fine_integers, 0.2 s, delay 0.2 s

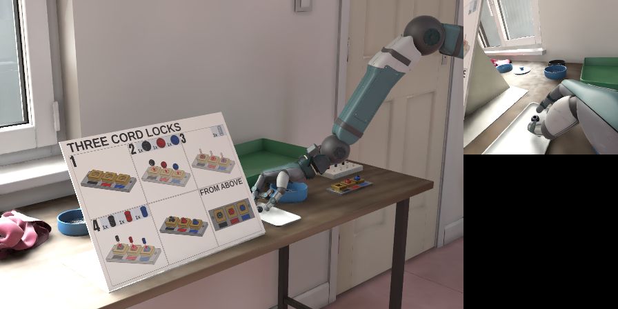R 753 271 22, 33 66 -67, 90 -43 2, 12, tips 15 28 125, 15 66 126, 7 44 74. Base. Camera 551 1752 563, 18 -95 -27, -98 -18 0
75310,27079,2241,-21444,-13718,-9709,1202,1533,2762,12472,1537,6556,12585,655,4371,7390,0,0,0

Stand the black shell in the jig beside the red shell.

75611,27393,1938,-21429,-13733,-9702,194,1540,3422,12380,1634,5779,12504,648,4380,7322,2,0,-5
